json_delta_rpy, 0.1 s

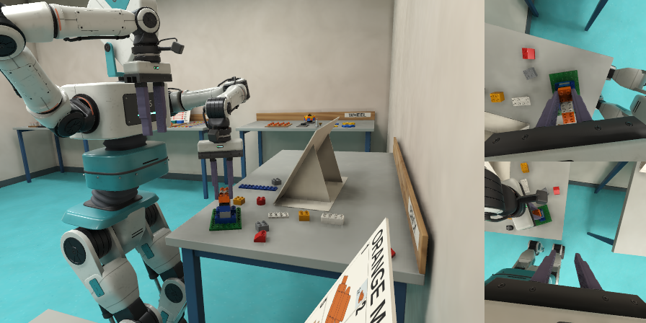R 319 -190 313, 0 0 -100, 0 -100 0, 48. L 427 -35 94, 0 0 -100, -91 -41 -1, 30. Base. Camera 864 -882 411, -39 89 -22, 92 39 -5

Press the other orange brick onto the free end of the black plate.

{"left": {"position": {"x": 0.7, "y": 0.3, "z": -0.1}, "grip": 0.16}}
